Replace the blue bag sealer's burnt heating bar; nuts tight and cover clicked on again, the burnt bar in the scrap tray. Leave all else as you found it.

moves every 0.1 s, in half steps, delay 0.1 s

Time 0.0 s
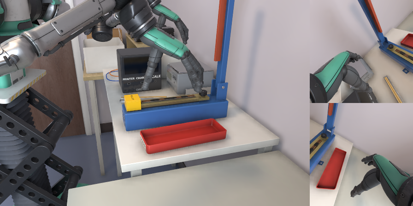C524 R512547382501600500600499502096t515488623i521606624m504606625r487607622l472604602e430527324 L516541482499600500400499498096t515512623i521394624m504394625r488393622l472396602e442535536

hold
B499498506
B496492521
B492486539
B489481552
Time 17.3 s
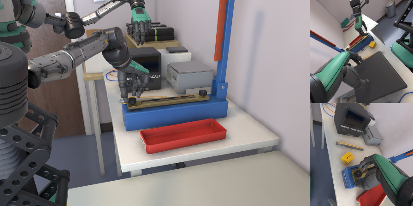C524 R484573427500600501552499585036t515521624i524572625m506571626r490540566l479539560e448525324 L484547517499600499475500597061t515491624i524415626m506415625r490460566l478461560e407532541

R499508501t500499500i500499500
R500508500t501511498i499495499m500494498r500500499l500501499
R499508496t500502500i500499500m500499500r500501500l501500500
R497504477t500507499i500496499m500497499
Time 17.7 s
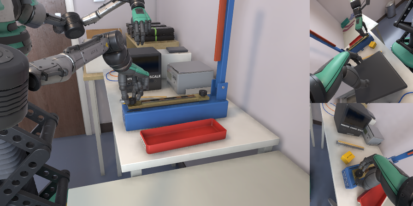C524 R484575427500600501552499585027t515526624i523568625m506567625r490540565l478539559e448526324 L484547517499600499475500597061t515491624i524415626m506415625r490460566l478461560e407532541

R493500465t500498501i500501501m500502501r500500501l500500501
R472500492499500499500 L499498499
R455502526i498493499m500496499
R469502545i499491498m501493498e528518534
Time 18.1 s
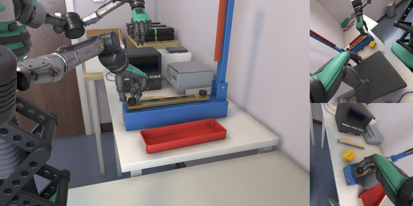C524 R481575425502600501552499585035t515525624i524574626m505577627r490540566l478539560e446524322 L484547518499600499475501597061t515491624i524415626m506415625r490460566l478461560e407532541

R503500545t500499500i500497499m501490497e534514539
R545498520i501500500m500497499
R566500490i500501500m500500501
R558498459
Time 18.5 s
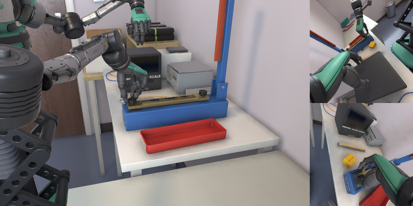C524 R484575432500600500552500586031t520522625i524568625m506568625r490540566l478539560e451527328 L484547517499600499475500597061t515491624i524415626m506415625r490460566l478461560e407532541

R539500438t490505499i500501500m500501500
R494500452t490509499
R450500479t498503500
R432498514t500501500
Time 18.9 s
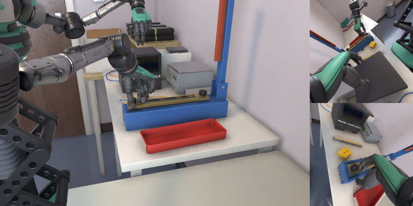C524 R488575422501600501552499585030t514525624i524570625m506569625r490540566l478539560e447524322 L484547517499600499475500597061t515491624i524415626m506415625r490460566l478461560e407532541

R430500546t502499500i501495500
R458502557t501499500i501486499
R496502550m501492499 L494496500501500499500
R545498520i500499500m501497500 L499498499
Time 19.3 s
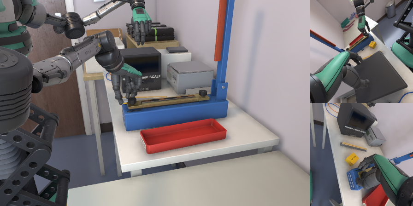C524 R480575432501600500552499585029t515524624i524568625m506570625r490540566l478539560e450528327 L484546517499600500475500597061t515491624i524415626m506415625r490460566l478461560e407532541

R569500487i500501500e507486501
R559500457m500501500
R539498440t491506499i500501500
R491502455t493508499
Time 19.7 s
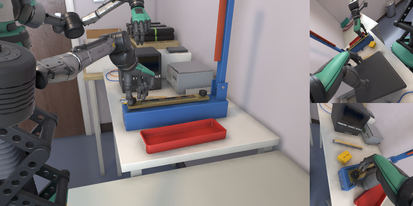C524 R490575426501600500552499585033t517521625i524569625m506569625r490540566l478539560e450526326 L484546517499600500475500597061t515491624i524415626m506415625r490460566l478461560e406532541

R450500479t499502500
R434498513
R431500544
R459500555i501487498
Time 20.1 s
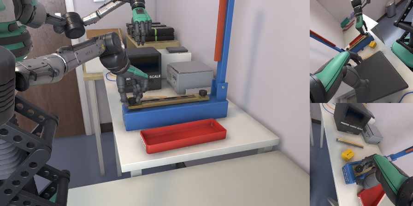C524 R483575424502600501553498585036t515525625i524578626m505574626r490540566l478539560e445524321 L485547517499600500475500597061t515491624i524415626m506415625r490460566l478461560e407532541

R497502548i500494499m501492499
R545498520i500499500
R568500488m500499500
R559500457i500501500
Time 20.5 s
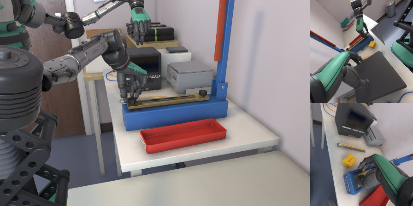C524 R484575432500600500552500586032t520522625i524568625m506569625r490540566l478539560e451528328 L484546517499600500475500597061t515491624i524415626m506415625r490460566l478461560e406532541

R539500440t490505499
R493500453t491509498
R452500478t498502499
R432498514t501500500
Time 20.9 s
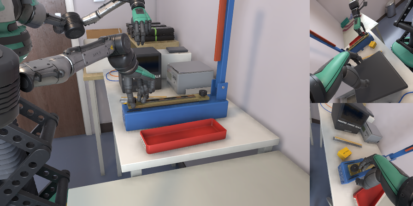C524 R488575422501600500552499585029t513525624i524570625m506569625r490540566l478539560e446524322 L484547517499600500475500597061t515491624i524415626m506415625r490460566l478461560e407532541

R430500546e517512520
R458502557i501487499
R497502548
R544498518i500499500m501497499
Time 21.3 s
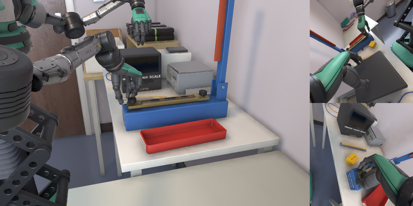C524 R479575431501600500552499585030t515524624i524569625m506570626r490540566l478539560e449526325 L484547517499600500475500597061t515491624i524415626m506415625r490460566l478461560e407532541

R569500487i500501500m500499500
R559500457
R539500440t490505499
R493500453t492509499m500499500
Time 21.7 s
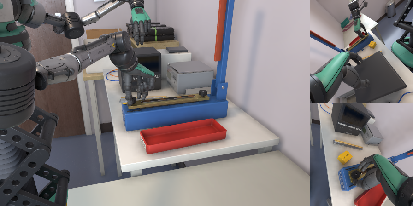C524 R490575426501600500552499585033t518521625i524569625m506569626r490540566l478539560e450526326 L484546517499600500475500597061t515491624i524415626m506415625r490460566l478461560e406532541

R450500479t498502500
R432498514
R431500544t501499500
R459502555i501487499
